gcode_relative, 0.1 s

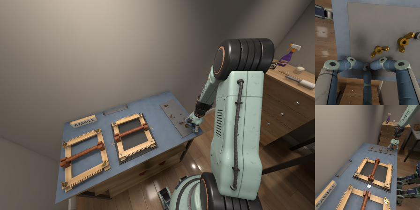R 321 -232 7, 0 0 -100, 92 -40 0, 16, tips 0 -17 132, 13 7 133, -14 8 133. Base. Camera 44 177 710, 61 -28 -74, -42 -91 0

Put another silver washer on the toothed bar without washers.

G91 G1 X0.3 Y-0.1 Z3.8 A0.0 B0.0 C0.0 S0.9
